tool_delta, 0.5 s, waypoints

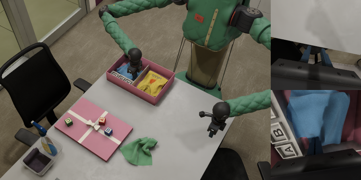R 8 1544 1319, 0 100 0, 56 0 83, 2. L 427 1400 802, 0 100 0, 57 0 82, 33. Base. Camera 2324, 1 79 61, 100 -1 0

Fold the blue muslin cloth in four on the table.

R506500452500500500498 L500500500 B500500500
